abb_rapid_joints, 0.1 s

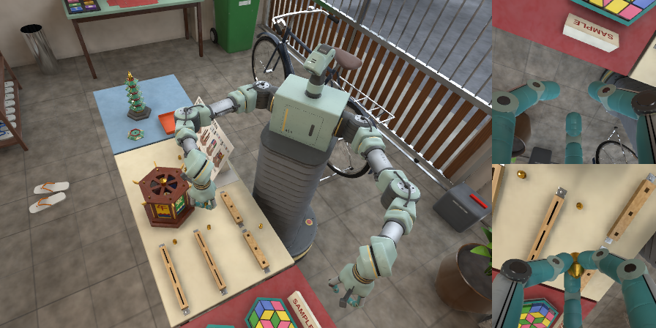R joints 92 32 -84 81 -130 126 43, 554 -192 269, -8 -1 -100, -80 60 6, 7, tips 0 -10 145, 11 7 145, -12 4 146. L joints 100 36 -93 51 -127 120 -100, 629 370 305, 0 0 -100, 28 -96 0, 34, tips 0 25 147, 22 -13 147, -21 -13 147. Torso joints 390. Base. Camera 1066 175 1241, -60 -25 -76, -46 89 7
T_ROB_R: MoveAbsJ [92.2,31.5,-83.6,81.3,-130.4,125.8,42.9], vmax, fine, tool0;
T_ROB_R: g_MoveTo 7.5;
T_ROB_R: Set_thumb [0.0,-9.8,144.8];
T_ROB_R: Set_index [11.1,6.5,145.3];
T_ROB_R: Set_middle [-11.6,4.5,145.7];
T_ROB_L: MoveAbsJ [99.9,36.2,-92.7,50.6,-127.1,120.3,-100.3], vmax, fine, tool0;
T_ROB_L: g_MoveTo 34.2;
T_ROB_L: Set_thumb [0.0,25.3,147.0];
T_ROB_L: Set_index [21.7,-12.6,146.5];
T_ROB_L: Set_middle [-21.4,-12.8,146.8];
Set_torso [389.8];
Set_base [0.0,0.0,0.0];

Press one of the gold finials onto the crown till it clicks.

T_ROB_R: MoveAbsJ [96.1,37.5,-86.4,80.0,-128.9,127.1,35.0], vmax, fine, tool0;
T_ROB_R: g_MoveTo 17.6;
T_ROB_R: Set_thumb [0.0,10.2,131.9];
T_ROB_R: Set_index [-16.6,-8.7,123.5];
T_ROB_R: Set_middle [19.2,-9.7,121.7];
T_ROB_L: g_MoveTo 34.3;
T_ROB_L: Set_thumb [0.0,25.4,147.0];
T_ROB_L: Set_index [22.0,-12.1,147.2];
T_ROB_L: Set_middle [-21.4,-12.9,146.8];
